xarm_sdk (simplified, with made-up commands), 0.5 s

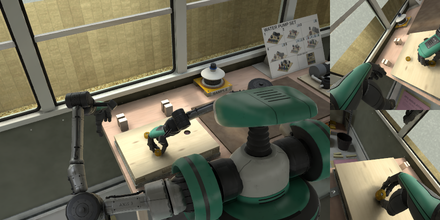R 425 198 68, 0 -1 -100, 80 60 -1, 14, tips 10 32 123, 24 65 124, 6 56 122, -10 43 56, -22 41 51. L 471 389 229, 0 0 -100, -87 49 0, 70, tips 15 -4 124, 21 -89 126, 4 -90 125, -13 -90 122, -28 -92 108. Base. Camera -435 434 950, 76 -24 -60, -34 -94 -6
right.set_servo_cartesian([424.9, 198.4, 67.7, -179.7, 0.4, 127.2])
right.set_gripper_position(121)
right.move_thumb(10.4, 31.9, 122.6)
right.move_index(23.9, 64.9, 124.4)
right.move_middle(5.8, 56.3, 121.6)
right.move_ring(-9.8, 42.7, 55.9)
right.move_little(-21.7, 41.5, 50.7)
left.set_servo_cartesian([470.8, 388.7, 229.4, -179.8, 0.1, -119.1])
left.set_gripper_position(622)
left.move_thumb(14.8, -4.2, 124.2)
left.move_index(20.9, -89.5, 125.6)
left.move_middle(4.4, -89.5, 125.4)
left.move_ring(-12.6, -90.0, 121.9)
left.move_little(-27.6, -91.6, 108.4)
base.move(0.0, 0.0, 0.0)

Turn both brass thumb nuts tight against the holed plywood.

right.set_servo_cartesian([422.5, 203.6, 67.0, -180.2, 0.2, 120.2])
right.set_gripper_position(3)
right.move_thumb(17.2, 54.4, 114.5)
right.move_index(21.7, 55.9, 122.0)
right.move_middle(6.0, 54.0, 120.5)
right.move_ring(-9.9, 42.9, 55.8)
right.move_little(-21.7, 42.3, 50.8)
left.set_servo_cartesian([470.5, 390.9, 228.6, -179.8, 0.0, -119.1])
left.set_gripper_position(624)
left.move_thumb(15.0, -3.6, 124.2)
left.move_index(21.0, -89.3, 125.7)
left.move_middle(4.0, -89.7, 125.6)
left.move_ring(-12.6, -90.4, 121.9)
left.move_little(-27.7, -91.6, 108.5)
base.move(0.1, 0.0, 0.0)
